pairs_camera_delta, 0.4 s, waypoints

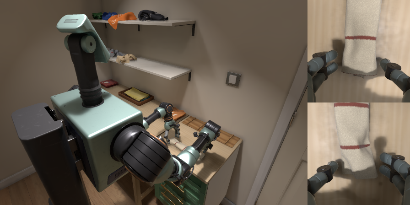R 280 316 1043, -12 76 64, 72 -38 59, 69, tips 0 -44 146, 12 42 147, -12 43 147. L 133 250 1175, 22 92 33, -72 38 -58, 70, tips 0 44 146, 12 -43 147, -12 -43 147. Base. Camera 816, -3 -88 -48

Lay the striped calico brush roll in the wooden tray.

R: position x=+1 y=+12 z=+7 rotation rx=+0.1 ry=+0.0 rz=+0.0 grip=+1 thumb thumb_x=+0 thumb_y=+0 thumb_z=+0 index index_x=+0 index_y=+0 index_z=+0 middle middle_x=+0 middle_y=+0 middle_z=+0 | L: position x=+1 y=+12 z=+6 rotation rx=-0.3 ry=-0.1 rz=+0.2 grip=+1 thumb thumb_x=+0 thumb_y=+0 thumb_z=+0 index index_x=+0 index_y=+0 index_z=+0 middle middle_x=+0 middle_y=+0 middle_z=+0 | base forward=+0 left=+0 turn_left=+0.0
